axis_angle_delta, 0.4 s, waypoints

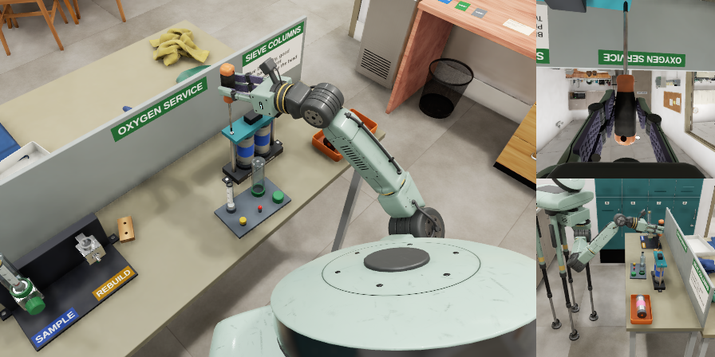R 797 58 333, 72 63 -27, -66 75 1, 32. Base. Camera 20 168 961, 61 -16 -78, -23 -97 3

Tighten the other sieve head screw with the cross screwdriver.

position: 0.0 0.0 -0.8; rotation: -0.12 -0.31 0.94 0.4; gripper: 0.0
base: 0.0 0.0 0.0
